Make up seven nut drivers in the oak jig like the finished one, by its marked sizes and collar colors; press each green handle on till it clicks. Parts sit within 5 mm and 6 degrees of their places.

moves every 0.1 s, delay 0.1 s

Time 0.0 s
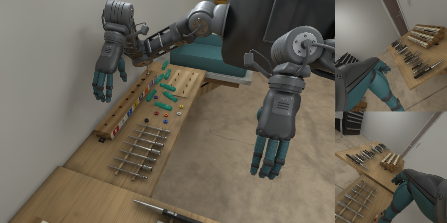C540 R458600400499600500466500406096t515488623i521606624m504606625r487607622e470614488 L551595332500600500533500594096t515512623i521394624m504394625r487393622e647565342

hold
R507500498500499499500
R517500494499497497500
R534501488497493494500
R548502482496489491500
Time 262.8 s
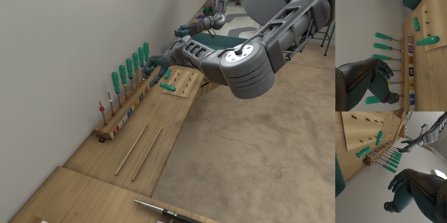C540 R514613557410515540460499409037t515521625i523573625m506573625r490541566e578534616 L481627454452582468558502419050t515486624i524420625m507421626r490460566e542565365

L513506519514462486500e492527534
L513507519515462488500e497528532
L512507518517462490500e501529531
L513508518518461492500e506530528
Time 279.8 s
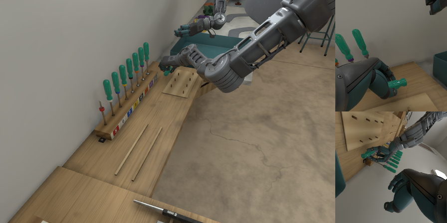C540 R514613557409515540460499408037t515521625i523573625m506573625r490541566e578534616 L497650518490593536594521472020t515473625i524438626m507437625r490459557e543590406

L479454455482520507500t502482495i498510496m499507497r500499499e463444458
L477461450481521509500t503480494i498511496m499508497r500499499e469440459
L477467448481523511500r500499499e477440460
L477471446481524514500r500499499e485440461
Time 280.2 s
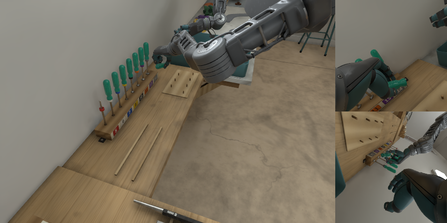C540 R514613557409515540460499408037t515521625i523573625m506573625r490541566e578534616 L490635501487597518581521446020t514473625i524439626m506437625r490458556e532573394

L476475446481524516500t503481494e492442463
L477478446482525517500t502483495i499509497m500506497e499446464
L476480445484525518500t502485496m500505498e505451465
L476482444486525520500t502486496i499508497e511459465
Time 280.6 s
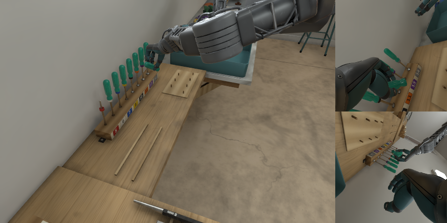C540 R514613557409515540460499408037t515521625i523573625m506573625r490541566e577534616 L478624476465594500549518415020t515473625i525438626m506437625r490457555e529546375

L476483444488525522500e516465465
L476485444490525523500i498508498e521477465
L474487443491525523500e527488462
L472489441494524523500t503485496e531504463
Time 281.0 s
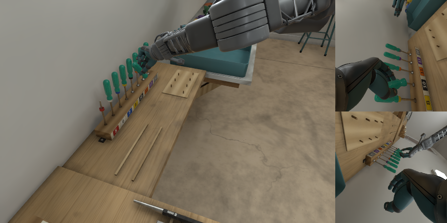C540 R514613557409515540460499408037t515521625i523573625m506573625r490541566e578534616 L467616454438578504511514402020t515473624i524438626m507437625r490457555e537536361

L471490441496523523500t503483496i498510497m499506498
L469491440498523523500t503481495i498511497m499507498
L467493440500522522500t502483496i498510497m499506498
L464495440501520520500t502482494i498511496m500507497e514528494
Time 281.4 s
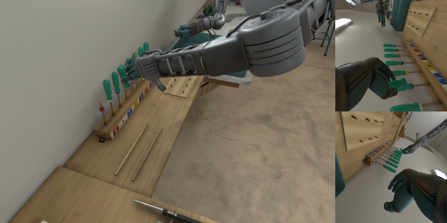C540 R514613557410515540460499409037t515521625i523573625m506573625r490541566e577534616 L454612431421556524476508403020t515472625i524438626m506437625r490457555e550546349

L461497444502518517500t502484495m500506497
L463500458503514514500t502486496i499509497m500505498
L470504477502509508500
L480505492501504504500t502484496
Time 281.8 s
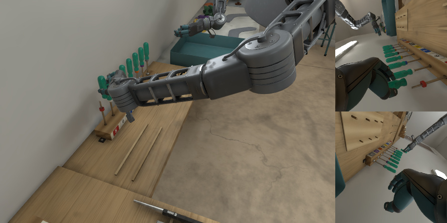C540 R514613556410515540460499409037t515521625i523573625m506573625r490541566e578534616 L441611414418540542456504410020t515473624i524438626m506437625r490457555e546554355

hold
L497501499t502485496
L500500500
L499500500500499500500
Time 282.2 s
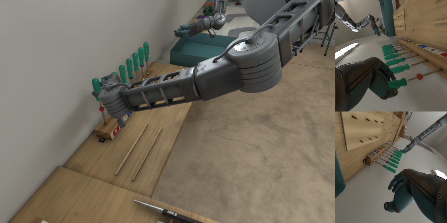C540 R514613556410515540460499409037t515521625i523573625m506573625r490541566e578534616 L438612413418539543455503411020t515473624i525438626m506437625r490457555e544555357

hold
hold
L501501501
L501503502
L500505501
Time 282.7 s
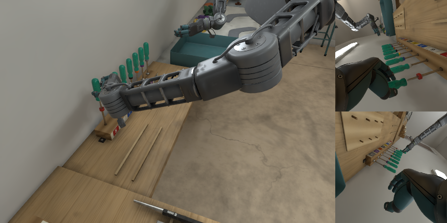C540 R514613557410515540460499409037t515521625i523573625m506573625r490541566e578534616 L438612413418539542456503410020t515473624i525438626m506437625r490457555e545555357

L499506501
L500506500
L500507500501500499500
L500505499
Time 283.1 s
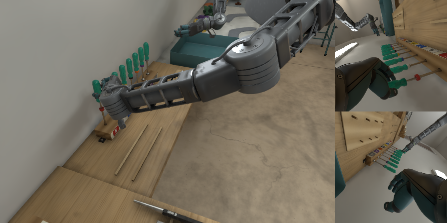C540 R514613557410515540460499409037t515521625i523573625m506573625r490541566e578534616 L438614414418539542456503410020t515473624i525438626m506437625r490457555e544557358

hold
hold
L500504500500500499500t502482495i498510497m500506498r500500501
L499508499501500498500t503473491i497514495m500510496
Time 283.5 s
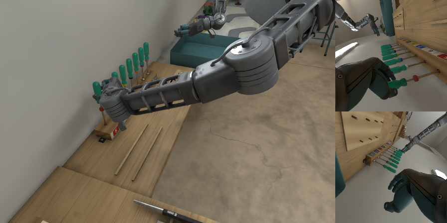C540 R514613557410515540460499409037t515521625i523573625m506573625r490541566e578534616 L438615413418539542456504410020t515473624i525438626m506437625r490457555e544557359

L499513500t504468488i497517494m499513494
L500514500501500499500
L501516500m499514494
L502516499500500499500
